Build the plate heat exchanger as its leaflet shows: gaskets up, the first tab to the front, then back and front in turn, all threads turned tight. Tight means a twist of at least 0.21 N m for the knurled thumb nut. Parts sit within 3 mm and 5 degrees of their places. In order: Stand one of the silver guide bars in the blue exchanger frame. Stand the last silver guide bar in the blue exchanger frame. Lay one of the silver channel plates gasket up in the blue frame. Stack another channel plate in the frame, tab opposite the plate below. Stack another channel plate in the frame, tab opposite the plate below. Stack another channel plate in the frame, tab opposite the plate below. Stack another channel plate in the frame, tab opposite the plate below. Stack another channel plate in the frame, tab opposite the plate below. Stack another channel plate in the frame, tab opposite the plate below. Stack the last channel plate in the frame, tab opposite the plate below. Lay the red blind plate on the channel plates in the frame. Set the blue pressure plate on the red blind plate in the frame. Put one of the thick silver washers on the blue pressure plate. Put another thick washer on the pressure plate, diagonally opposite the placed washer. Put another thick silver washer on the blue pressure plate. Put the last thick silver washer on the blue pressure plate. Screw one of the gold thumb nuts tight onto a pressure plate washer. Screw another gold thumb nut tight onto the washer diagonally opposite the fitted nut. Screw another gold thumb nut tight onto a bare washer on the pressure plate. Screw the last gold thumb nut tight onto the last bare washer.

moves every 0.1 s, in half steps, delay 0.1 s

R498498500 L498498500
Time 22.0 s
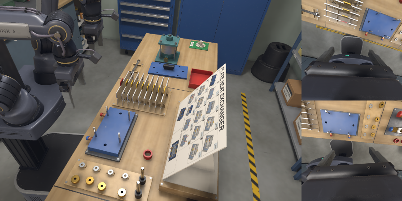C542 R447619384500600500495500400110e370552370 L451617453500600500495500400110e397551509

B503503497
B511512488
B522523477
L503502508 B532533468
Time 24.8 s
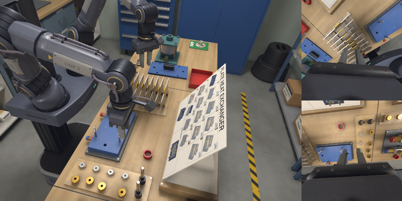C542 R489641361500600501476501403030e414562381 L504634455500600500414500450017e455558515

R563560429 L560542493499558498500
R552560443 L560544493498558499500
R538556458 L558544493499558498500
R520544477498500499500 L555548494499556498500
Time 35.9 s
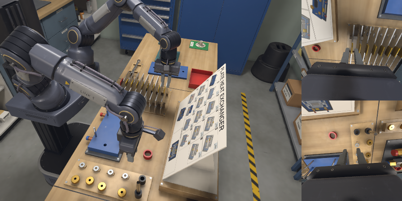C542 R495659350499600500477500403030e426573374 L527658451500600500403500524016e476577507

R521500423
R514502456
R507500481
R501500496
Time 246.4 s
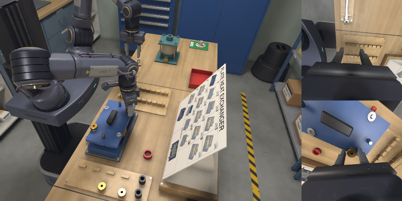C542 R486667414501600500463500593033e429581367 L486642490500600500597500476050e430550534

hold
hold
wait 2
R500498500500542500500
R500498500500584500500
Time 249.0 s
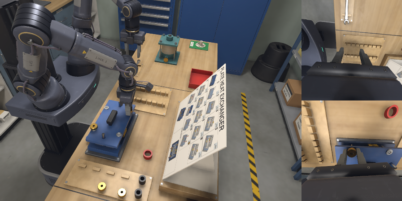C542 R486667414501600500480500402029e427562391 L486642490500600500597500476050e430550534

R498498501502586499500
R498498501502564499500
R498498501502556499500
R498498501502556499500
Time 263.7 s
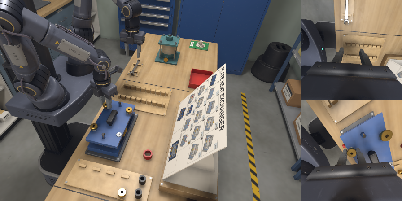C542 R461666420501600500573500431029e409555392 L486642490500600500597500476050e430550534

R496500501500622500500
R496500501501620502500
R496500501501622502500
R496500501500622500500
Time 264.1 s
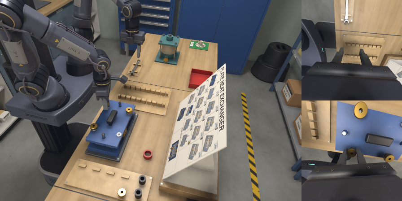C542 R461666420500600500493500400029e409553395 L486642490500600500597500476050e430550534

R496500501502624499500
R496500501502622501500
R496500501502624501500
R496500501502620499500
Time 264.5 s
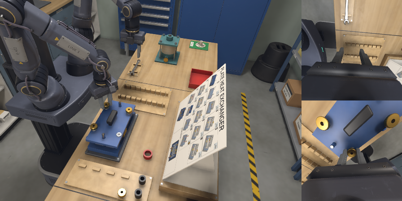C542 R461666420500600500412500453029e408552400 L486642490500600500597500476050e430550534

R496500501500624500500
R496500501500622500500
R496500501502622499500
R498500501500622500500
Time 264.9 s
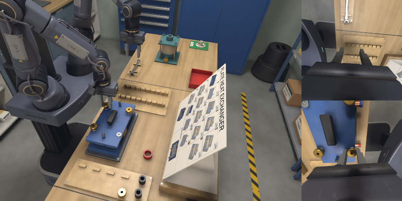C542 R460666420500600500409500541029e408551404 L486642490500600500597500476050e430550534

R498500501500620500500
R498500501500616500510
R498500501500574500500
R498500501500526500500
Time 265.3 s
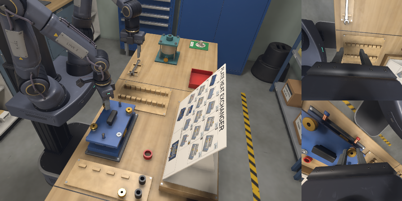C542 R460666420500600500458500591029e408550407 L486642490500600500597500476050e430550534

hold
R498500501500500500500
hold
R498498501500492500500
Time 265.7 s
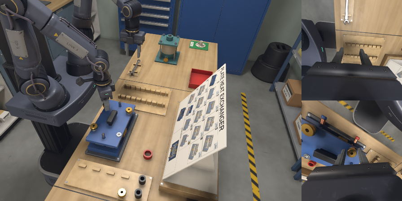C542 R460666420500600500462500593039e408550408 L486642490500600500597500476050e430550534

R498498501500450500500
R498498501500404500500
R498500501500382500500
R500500500499378498500
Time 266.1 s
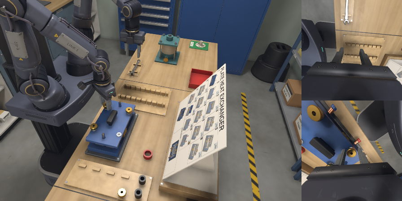C542 R460666421500600500418500557039e408551405 L486642490500600500597500476050e430550534

R500498500499378498500
R498498501500378500500
R498500501500378500500
R498500499500376500500
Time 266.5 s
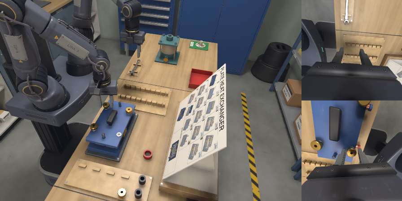C542 R460666421500600500401500484039e408551402 L486642490500600500597500476050e430550534

R498498499500376500500
R498498501500378500500
R498500501500378500500
R498500501499380498500
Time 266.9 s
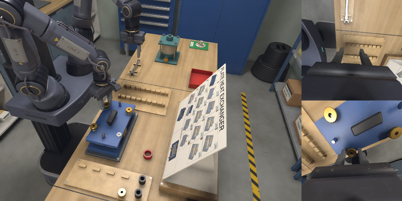C542 R460666420500600501452501412039e408553398 L486642490500600500597500476050e430550534

R498498501499376498500
R498498501500376500500
R498500501500380500500
R498500501500378500500
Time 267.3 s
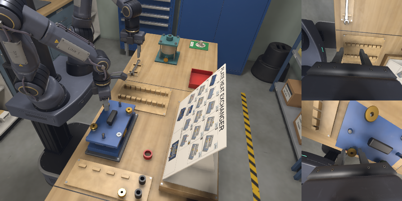C542 R460666420500600501549501413039e409554394 L486642490500600500597500476050e430550534

R498498501499378498500
R500498500499376498500
R498500501498378499500
R498500501498380501500
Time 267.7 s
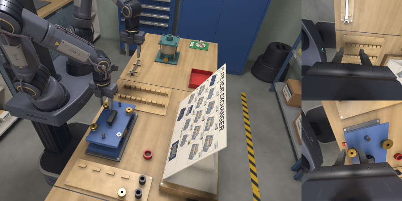C542 R460666420501600501596500473039e409555391 L486642490500600500597500476050e430550534

R498498501500380500500
R500498500500376500500
R498500501499378498500
R498500501500380500500
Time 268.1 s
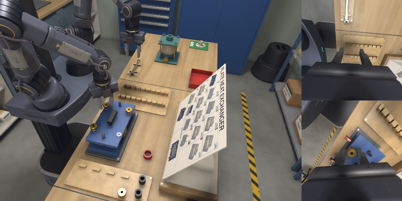C542 R461666420500600500582500558039e410557388 L486642490500600500597500476050e430550534

R498498501500378500500
R498498501500378500500
R498500501499378498500
R498500501499386498461
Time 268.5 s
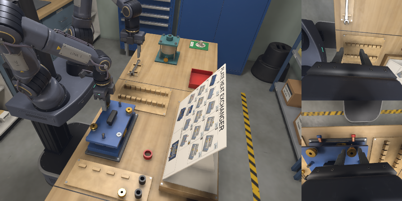C542 R460666420500600500506500600039e410559384 L486642490500600500597500476050e430550534

R498498501500426500500
R498498501500472500500
hold
hold
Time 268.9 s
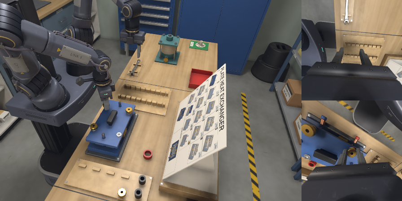C542 R460666420500600500463500593029e411560382 L486642490500600500597500476050e430550534

hold
R498500501500550500500
R498500501500600500500
R498500501500620500500
R498500501500622500500
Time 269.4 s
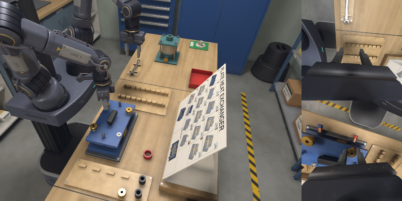C542 R460666420500600500509500600029e410558385 L486642490500600500597500476050e430550534

R498500501500622500500
R498500501500622500500
R498500501502624499500
R498500501502622499500
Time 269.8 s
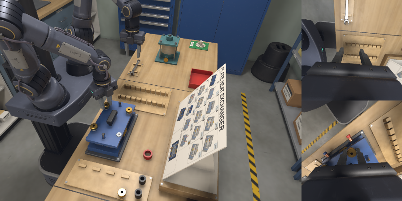C542 R460666421500600500583500556029e410556388 L486642490500600500597500476050e430550534

R498500499500622500500
R498500499500624500500
R498500499502624499500
R498500499502620499500
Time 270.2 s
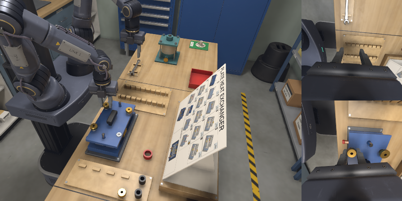C542 R461666421500600500598500480029e409555391 L486642490500600500597500477050e430550534

R498500499500624500500
R496500499501622502500
R496500499501622502500
R496500499501624502500
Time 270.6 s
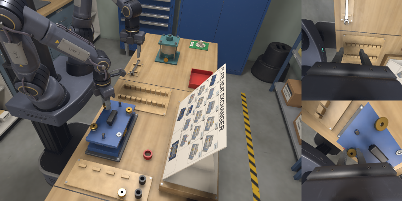C542 R461666420501600501547500412029e409554394 L486642490500600500597500476050e430550534

R496500501501622502500
R496500501501624502500
R496500501502622501500
R496500501502620499500
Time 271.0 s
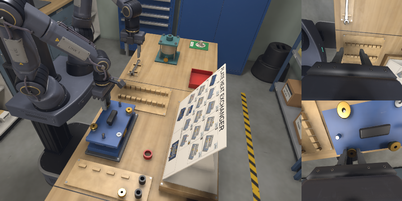C542 R461666420500600500449500414029e409552399 L486642490500600500597500476050e430550534

R496500501502620499500
R496500501502622499500
R496500501502624499500
R496500501502622499500
